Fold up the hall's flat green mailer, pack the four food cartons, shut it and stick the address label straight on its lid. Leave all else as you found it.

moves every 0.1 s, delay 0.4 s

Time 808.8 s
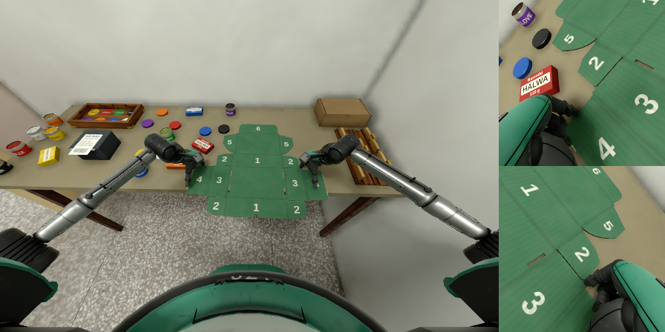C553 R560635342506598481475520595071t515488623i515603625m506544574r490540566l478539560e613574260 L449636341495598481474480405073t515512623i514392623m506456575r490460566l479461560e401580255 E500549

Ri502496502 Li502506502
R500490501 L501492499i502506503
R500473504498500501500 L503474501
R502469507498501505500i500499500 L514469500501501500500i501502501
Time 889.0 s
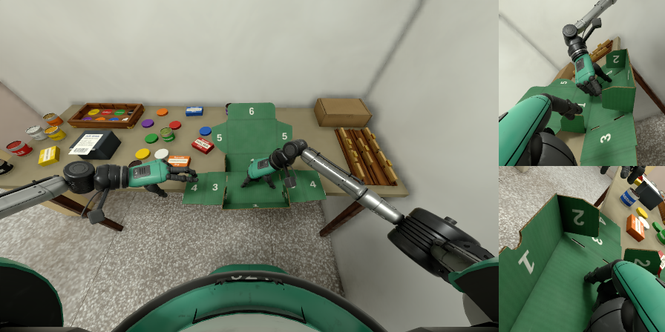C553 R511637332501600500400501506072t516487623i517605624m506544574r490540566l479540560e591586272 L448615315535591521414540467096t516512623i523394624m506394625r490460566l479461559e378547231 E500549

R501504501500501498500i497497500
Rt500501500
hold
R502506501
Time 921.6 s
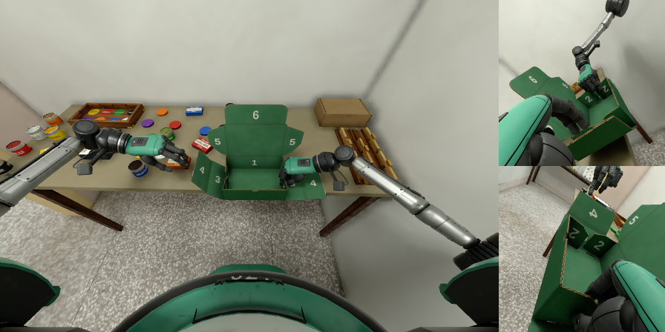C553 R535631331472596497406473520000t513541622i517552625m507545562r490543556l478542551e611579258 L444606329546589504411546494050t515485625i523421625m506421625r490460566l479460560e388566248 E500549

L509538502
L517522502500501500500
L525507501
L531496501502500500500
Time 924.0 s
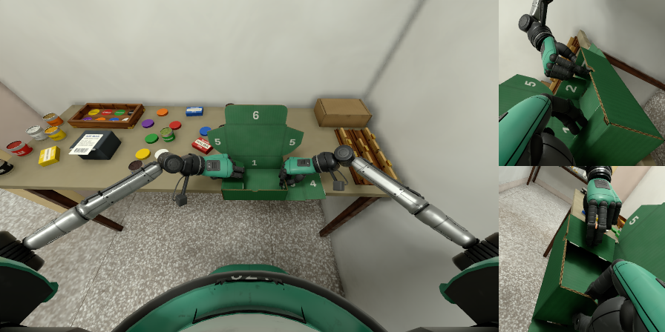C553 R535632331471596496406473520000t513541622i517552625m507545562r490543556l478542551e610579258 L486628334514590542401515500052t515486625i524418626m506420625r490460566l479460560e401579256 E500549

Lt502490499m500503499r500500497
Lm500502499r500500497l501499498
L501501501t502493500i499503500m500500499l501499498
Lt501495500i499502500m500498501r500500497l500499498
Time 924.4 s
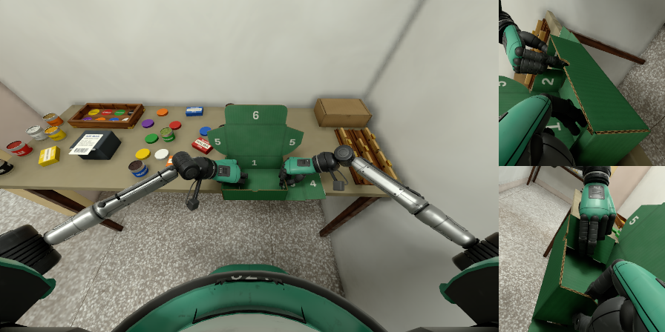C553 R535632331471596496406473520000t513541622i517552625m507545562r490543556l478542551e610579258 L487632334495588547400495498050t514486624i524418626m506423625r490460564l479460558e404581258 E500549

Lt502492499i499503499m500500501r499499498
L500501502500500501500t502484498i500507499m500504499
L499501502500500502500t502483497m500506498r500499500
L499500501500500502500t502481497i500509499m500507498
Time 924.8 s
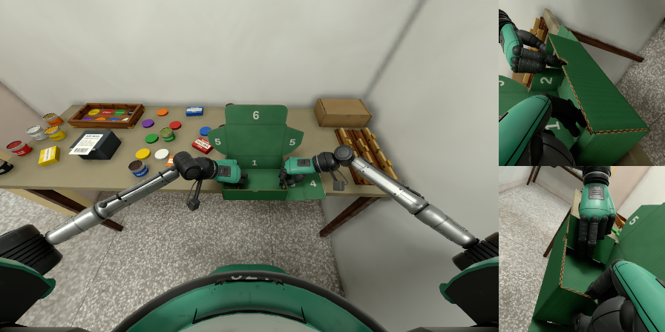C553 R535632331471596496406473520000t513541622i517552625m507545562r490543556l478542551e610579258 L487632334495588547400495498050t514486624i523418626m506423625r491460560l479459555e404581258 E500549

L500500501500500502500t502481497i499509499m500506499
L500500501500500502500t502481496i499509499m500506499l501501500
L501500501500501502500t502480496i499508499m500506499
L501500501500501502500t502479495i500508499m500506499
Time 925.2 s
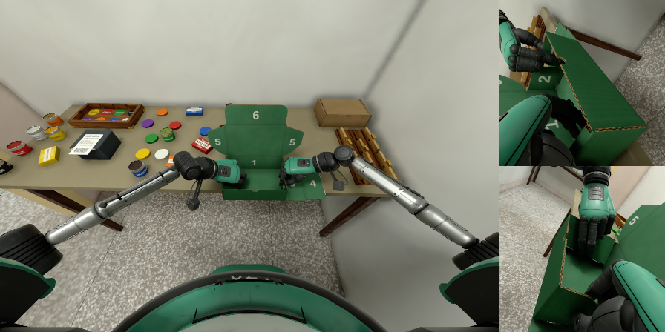C553 R535632331471596496406473520000t513541622i517552625m507545562r490543556l478542551e610579258 L486632334492588547400492498038t515479624i524424625m506429623r490459560l478459554e404581258 E500549

L501499501500500502500t502479495i500508499m500506499
L501500500499500502500t502478494i500508499m500506499
L502500500499501502500t502478493i499507499m499507499
L502499501500501502500t502477492i499507498m499507498
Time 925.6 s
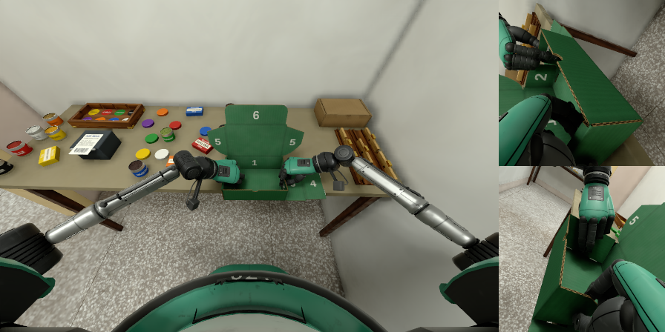C553 R535632331471596496406473520000t513541622i517552625m507545562r490543556l478542551e611579258 L484632334489587547401488498026t515474624i523431624m506435623r490459560l479460554e404580259 E500549

L502499501500500502500t503477492i499507498m500507498r499499499l500499499
L502499501500500502500t502479492i500507498m500508497
L502499500500501502500t502479492i500507499m500508498
L502499500500501502500t502478492i500506499m499507498
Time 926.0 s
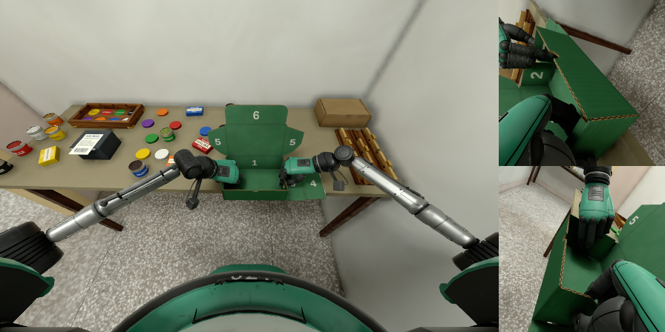C553 R535632331471596496406473520000t512542622i517551625m507545562r490543556l478542551e611579258 L483632334486587547401485498013t516466622i523437624m506440622r490459560l479460554e404580259 E500549

L501499501t502477491i499506499m499508497
L501499501500500502500t502475490i499508498m499510496r500500499
L500499501500500502500t502474489i499510497m500512495l500500499
Lt502473488i499511496m500513494
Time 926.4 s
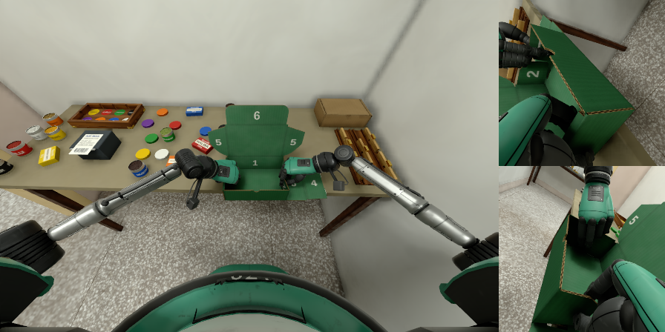C553 R535632331471596496406473520000t512542622i517551625m507545562r490543556l478542551e611579258 L482632334482586547402481498005t516462622i523442623m506443622r490458559l478459554e404580260 E500549

Lt502471486i498513495m500515493
Lt502473487i498512496r500499499l500500499
Lt501474488i498511496m499514493r500499498
L500501501499500500500l500499499
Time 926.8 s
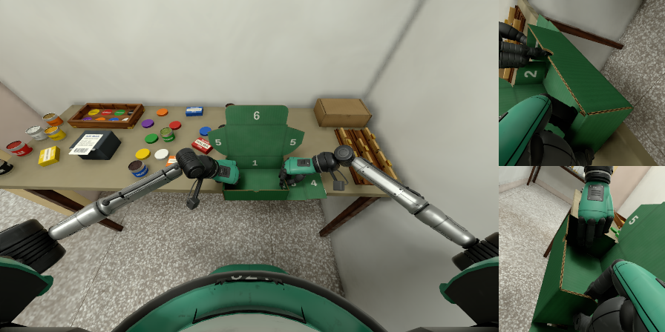C553 R535632331471596496406473520000t512542622i517551625m507545562r490543556l478542551e610579258 L482632334480586547402479498004t516461623i523441624m506443623r490458558l478459553e404580260 E500549

L499501501499500493500m499514493
L497500502500500486500
L496499501500500482500
L496500501500500481500t502470485i498513495m498516491l501500499
L497500501500500481500t503467482i498515494m498519489
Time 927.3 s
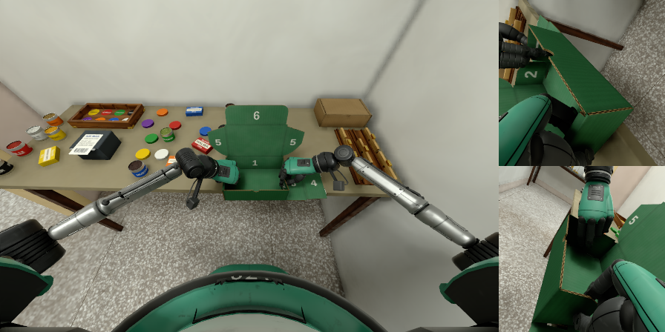C553 R535632331471596496406473520000t512542622i517551625m507545562r490543556l478542551e610579258 L482632334487588547401486498004t515461623i523442624m506443624r490457556l478458552e403580259 E500549

L497500501499500481500t504464479i498516493m497521487
L496500501499500481500r500500499
L496500502500500482500m498522486
L497500502500500488500i497514493
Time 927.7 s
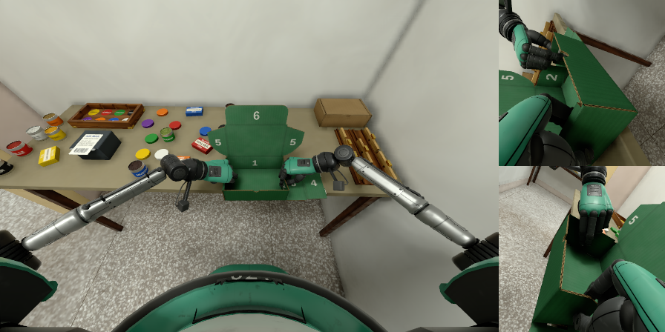C553 R535632331471596496406473520000t512542622i517551625m507545562r490543556l478542551e610579258 L482631334508588547401510499003t515461623i523443624m507443624r490457557l478458551e398577253 E500549

Le499501497
Lm497524484
hold
hold
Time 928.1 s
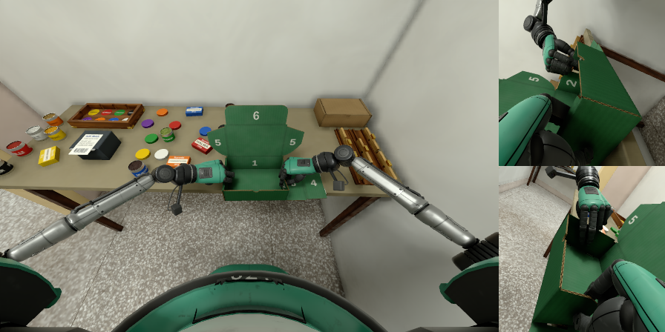C553 R535632331471596496406473520000t512542622i517551625m507545562r490543556l478542551e610579258 L481631334528584547405532499003t515460623i524443624m508441625r490456557l478458551e396578249 E500549

L500502502500499502500
L500504502500499505500m498525483
L501507501499500507500
L501509501499500509500t505466480m498526482
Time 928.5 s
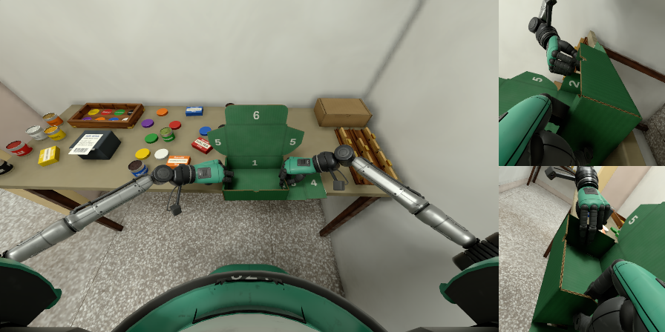C553 R535631331471596496406473520000t512542622i517551625m507545562r490543556l478542551e610579258 L481631334528584547405532499003t515460623i524443624m507441626r490456557l478458551e396577249 E500549

L501511501499500510500
L501512501499500510500
L501513501499500509500t505464478i496518492m498521488
L501513501499500508500
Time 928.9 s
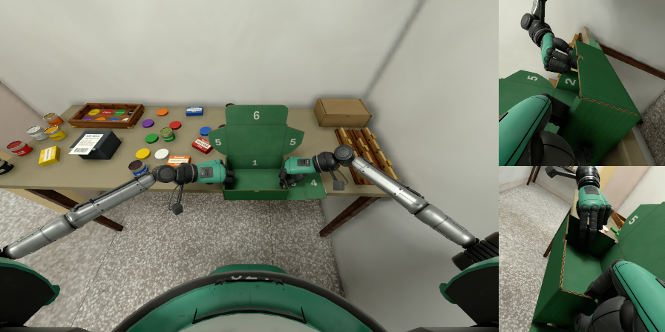C553 R535631331471596496406473520000t512542622i517551625m507545562r490543556l478542551e610579259 L481631334519586548403523498003t516459622i524442624m506441626r491456555l478458550e396576252 E500549

hold
R501511499
hold
hold
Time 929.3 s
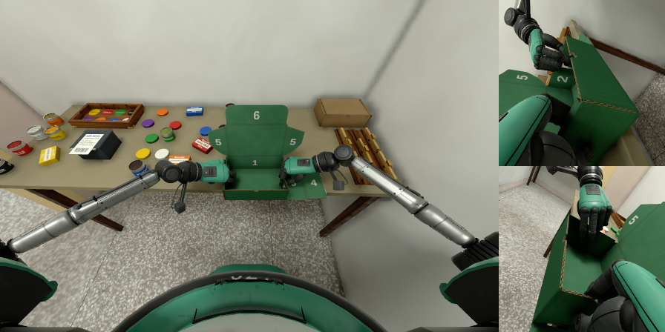C553 R535631331471596496406473520000t512542622i517551625m507545562r490543556l478542551e610579259 L481631335511587549401514498003t516460623i525442624m509442625r490457554l478458550e396575254 E500549

L500514501
L500517501
L500518501
L500520501
L500520501497500504500
L501520501497500507500
L501521501497500509500
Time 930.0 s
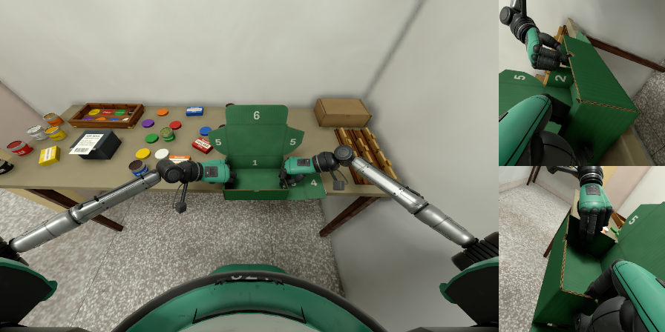C553 R535632331471596496406473520000t512542622i517552625m507545562r490543556l478542551e610579259 L481631335511586549401514498003t516460623i525442624m509442625r490457554l478458550e397576254 E500549

L501521501497500510500
L501520501497500509500
L500520501
hold
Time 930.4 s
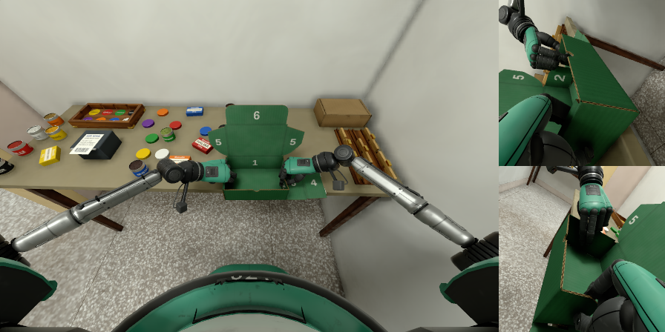C553 R535632331471596496406473520000t512542622i517552625m507545562r490543556l478542551e610579260 L482631335507587550400509498003t516460623i524442624m509442625r490457554l478458550e397576255 E500549

hold
L499517501t502479491i498508497m498509496r500500501
L499513501t501500500i500501500m500501500r500500501
L499510501t500501500i500499500m500499500r500501500
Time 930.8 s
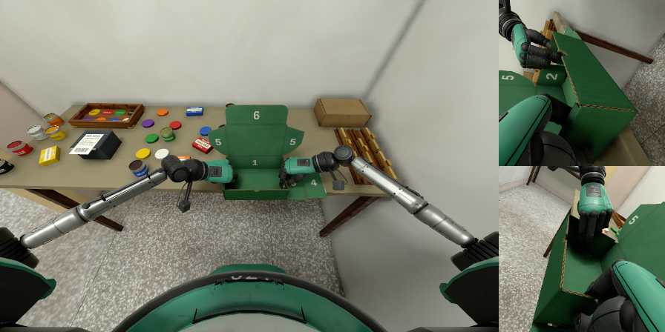C553 R535632331471596496406473520000t512542622i517552626m507545562r490543556l478542551e610579259 L482632335501587549400503498003t516461623i524443624m509443624r490457554l478458550e398577256 E500549

L499508502t500501500i500498500m500499500r499500500
R501511499 L499506501t500501500i500498500m500498500r500500501
Lt500501500i500497500m500497500r500500501
hold
Lt500501499m501498499
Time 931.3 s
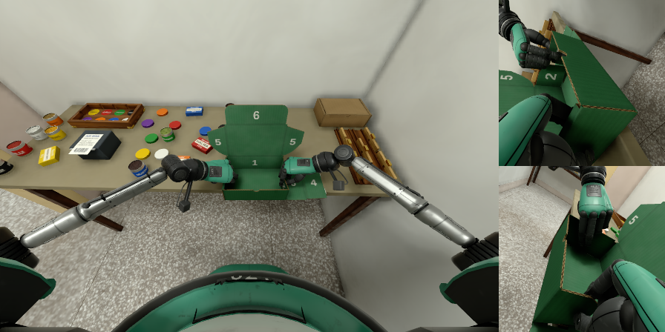C553 R535631331471596496406473520000t512542622i517552626m507545562r490543556l478542551e610579259 L482632334501588548400502498007t515464623i524442624m509442624r490457554l478458550e398577256 E500549

hold
hold
Lm500501500
hold
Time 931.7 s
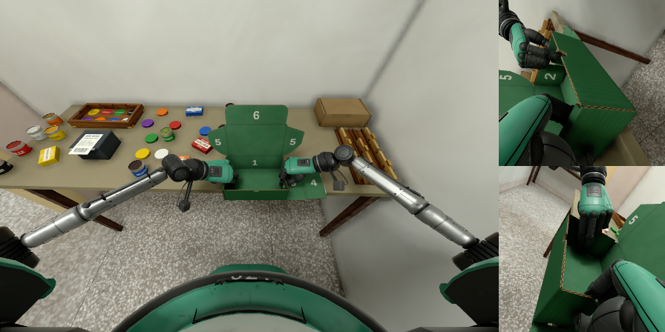C553 R535631331471596496406473520000t512542622i517552625m507545562r490543556l478542551e610579259 L482632334500588548400502498012t515465623i524438624m509438624r490457554l478458550e398577256 E500549

Lr500500501
Li501501499
hold
R501508499 Li500502499m499501500
R502502498
R502499498498499500500 L498506501m499502500
hold
R500501499 Lt500503502i499497502m498500501r500503511l501503508
Lt500496500i498500501m498503500
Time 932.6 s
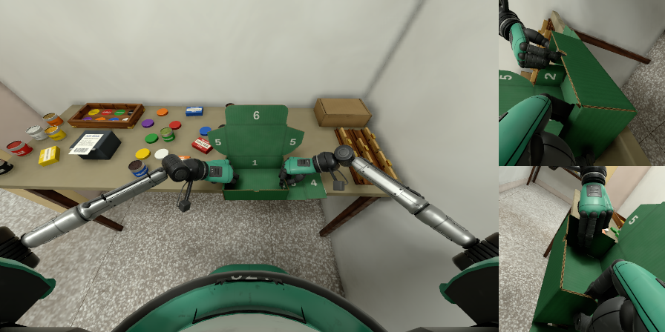C553 R535631331472596496406473520000t512542622i517552626m507545562r490543556l478542551e611579258 L482632334500588548400502498012t515465622i525438623m509438624r490457554l478458550e398577256 E500549

Lt501487496i498504499m498506497r500501506l501501504
Lt500503501i500501501m499499500r500500507l500500503
L499507501r500500507
L499506501t501490497i499505499m499507498r500501505l500500502
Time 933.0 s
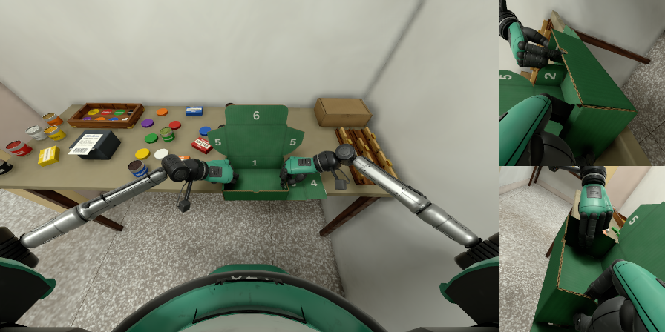C553 R535631330472596494406473520000t512542622i517552625m507545562r490543556l478542551e611578258 L482631334500588548400502498014t515467623i524437625m508438625r490459558l479460554e398576255 E500549

Lt503471487i498514494m499516493r500499501l501499498
L499506501t505460478i497520491m499522489r500499498
Lt505465479r500499498
Lt505464479r500499498l500500498
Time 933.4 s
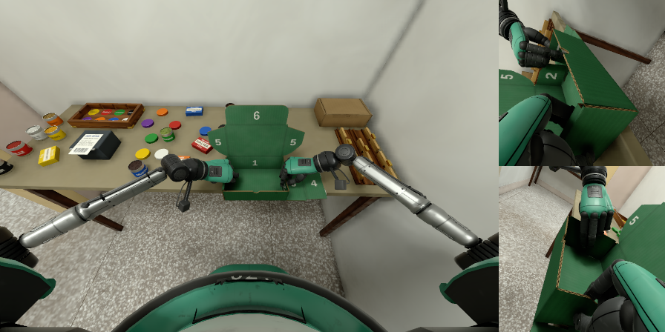C553 R535631330472596494406473520000t512542622i517552625m507545562r490543556l478542551e611579258 L482631334501588548400502498013t516465624i524437626m506438625r490460562l478461559e398576256 E500549

Li498514494r500499498l500500498
Lr499499498l500500498
Lt506464478r499500498l500499498
hold
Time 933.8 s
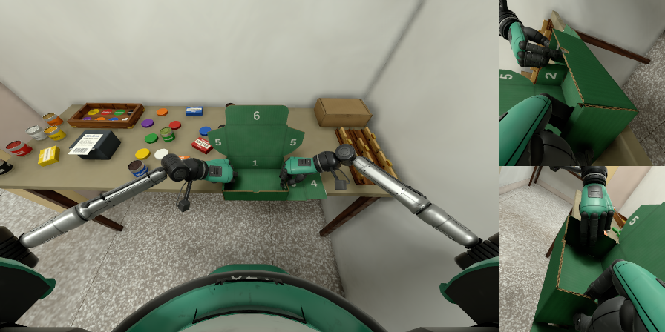C553 R535631330472596494406473520000t512542622i517552625m507545562r490543556l478542551e611578258 L481631334500588548400501498003t515461622i523442623m503443624r490457560l479460556e398576256 E500549

Lr500500498l500499498
hold
hold
L499507501t505464479i497515494m502518490l500499498
L500509501499500502500
